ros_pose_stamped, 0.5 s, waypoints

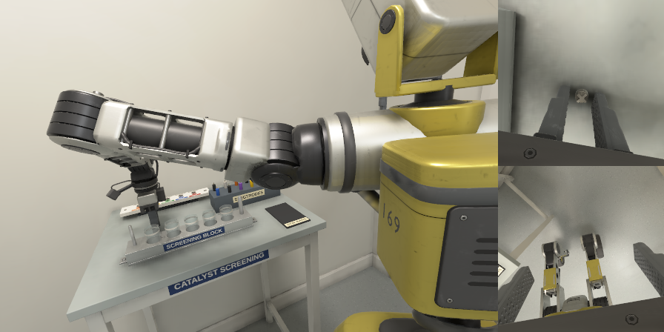R 384 -126 279, 0 0 -100, 0 -100 0, 110. L 222 613 19, 0 0 -100, 85 53 0, 26. Base. Camera -318 195 346, 94 19 -27, 17 -98 -11
right_pose: {position: {x: 0.3836, y: -0.1257, z: 0.2791}, orientation: {x: -1.000, y: 0.000, z: 0.000, w: 0.000}}
right_gripper: {position: 0.1100}
left_pose: {position: {x: 0.2222, y: 0.6134, z: 0.0189}, orientation: {x: -0.484, y: -0.875, z: 0.001, w: 0.000}}
left_gripper: {position: 0.0256}
base: {forward: 0.0000, left: 0.0000, turn_left: 0.000}

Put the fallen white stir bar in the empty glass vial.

right_pose: {position: {x: 0.3837, y: -0.1257, z: 0.2792}, orientation: {x: -1.000, y: 0.000, z: 0.000, w: 0.000}}
left_pose: {position: {x: 0.2224, y: 0.6133, z: 0.0194}, orientation: {x: -0.487, y: -0.873, z: -0.002, w: -0.003}}
left_gripper: {position: 0.0180}
